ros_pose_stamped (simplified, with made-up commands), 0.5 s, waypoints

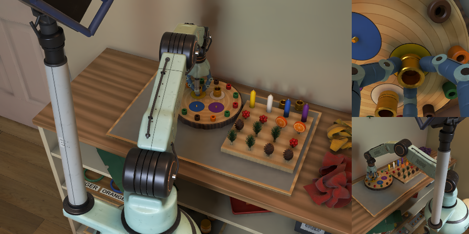R 625 161 60, 1 0 -100, 95 32 1, 25, tips 0 -20 145, 18 11 146, -18 10 146. Base. Camera -690 -456 1258, 64 35 -68, 45 -89 -4
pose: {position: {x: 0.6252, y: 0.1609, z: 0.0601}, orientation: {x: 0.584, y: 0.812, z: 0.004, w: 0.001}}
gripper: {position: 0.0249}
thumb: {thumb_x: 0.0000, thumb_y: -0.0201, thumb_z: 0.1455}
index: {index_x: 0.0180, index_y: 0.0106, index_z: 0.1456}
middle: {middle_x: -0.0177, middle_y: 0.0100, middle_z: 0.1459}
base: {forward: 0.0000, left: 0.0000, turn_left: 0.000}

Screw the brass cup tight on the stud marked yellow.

pose: {position: {x: 0.6251, y: 0.1610, z: 0.0601}, orientation: {x: 0.923, y: 0.384, z: 0.004, w: 0.000}}
gripper: {position: 0.0102}
thumb: {thumb_x: 0.0000, thumb_y: -0.0021, thumb_z: 0.1364}
index: {index_x: -0.0057, index_y: -0.0025, index_z: 0.1316}
middle: {middle_x: 0.0067, middle_y: -0.0038, middle_z: 0.1305}
